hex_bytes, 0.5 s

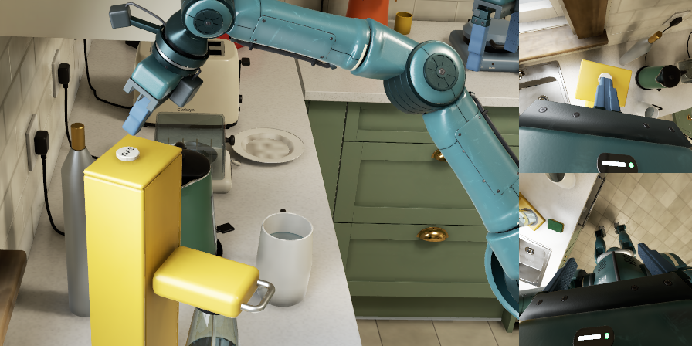R 397 489 1261, 0 100 0, 67 0 75, 110. L -134 531 1033, -45 88 18, 37 0 93, 0. Camera 1924, 3 50 87, 100 -6 0

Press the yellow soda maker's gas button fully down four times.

80080080080080080000081A7FF8228178257E9FEE
